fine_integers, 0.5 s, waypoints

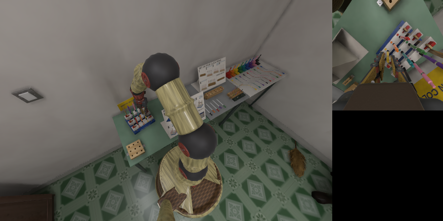R 565 0 191, 1 -1 -100, 71 71 -1, 20. Camera 38 150 969, 46 -33 -82, -58 -82 0
56540,47,19120,11992,28924,-178,1963

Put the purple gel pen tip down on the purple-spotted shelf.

56510,-11,30106,12003,28925,50,5905
